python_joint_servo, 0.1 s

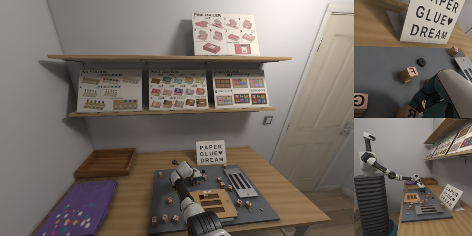R joints 44 -3 36 -38 -66 73, 629 -286 49, 0 0 -100, 51 -86 0, 6, tips 15 32 124, 16 62 125, 7 44 67, -10 40 59, -21 41 54. Torso joints 456. Base. Camera 82 -28 757, 90 -24 -37, -26 -96 0
arm.servo_j([0.766, -0.051, 0.634, -0.666, -1.144, 1.271])
arm.gripper.move(0.006)
arm.move_thumb(0.015, 0.032, 0.124)
arm.move_index(0.016, 0.062, 0.125)
arm.move_middle(0.007, 0.044, 0.067)
arm.move_ring(-0.010, 0.040, 0.059)
arm.move_little(-0.021, 0.041, 0.054)
torso.move(0.456)
base.move(0.000, 0.000, 0.000)

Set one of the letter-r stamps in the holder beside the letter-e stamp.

arm.servo_j([0.767, -0.051, 0.638, -0.666, -1.148, 1.269])
arm.gripper.move(0.000)
arm.move_thumb(0.016, 0.043, 0.120)
arm.move_index(0.017, 0.051, 0.122)
arm.move_middle(0.007, 0.044, 0.065)
arm.move_ring(-0.010, 0.041, 0.057)
arm.move_little(-0.021, 0.041, 0.052)
